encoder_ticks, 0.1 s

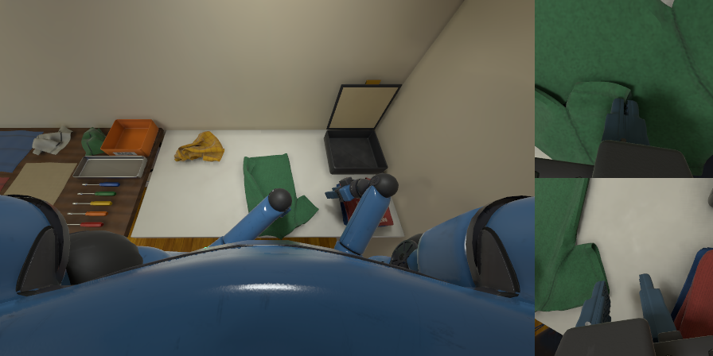R joints 29 -10 128 28 -112 -47, 377 -270 106, 26 36 -90, 53 -83 -18, 33. L joints -51 -3 112 -9 -101 -2, 336 -42 40, 21 -1 -98, -76 -63 -16, 2. Torso joints 670. Base. Head 0 63. Camera 93 0 796, 46 0 -89, 0 -100 0
2380,1938,3499,2368,776,1508,33,1471,2014,3324,1944,900,2021,2,670,0,0,2048,2050,2764

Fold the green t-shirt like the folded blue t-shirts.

2380,1938,3499,2368,776,1508,33,1471,2014,3323,1944,901,2021,17,670,0,0,2048,2050,2764
